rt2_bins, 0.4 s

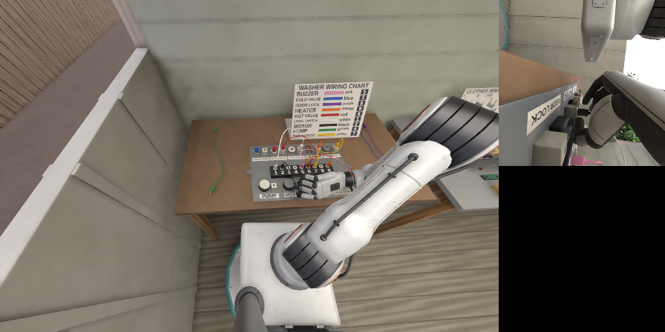R 384 -78 45, 55 65 -53, -67 72 18, 21, tips 23 36 155, 24 97 156, 8 62 106, -14 57 94, -30 55 84. Base. Head 0 56. Camera 11 155 751, 55 0 -83, 0 -100 0

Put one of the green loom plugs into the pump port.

0 117 114 147 130 128 126 215 128 128 128 128 128 128 128 128 128 128 128 128 128 128 128 128 128 128 128 128
